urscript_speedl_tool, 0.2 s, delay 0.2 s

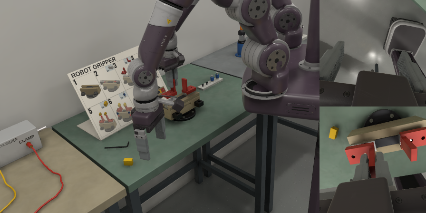R -17 600 1304, -1 100 1, 78 0 63, 14. L -84 558 810, 0 100 0, 43 0 90, 94. Base. Camera 764, -6 47 88, 99 12 0

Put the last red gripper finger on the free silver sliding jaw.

speedl(in_tool([0.003, 0.003, 0.000, -0.03, 0.01, -0.04]), a=5) # right
rq_move(255) # right
speedl(in_tool([0.000, 0.000, 0.000, 0.00, 0.00, 0.00]), a=5) # left
rq_move(0) # left
set_base([0.000, 0.000, 0.00])
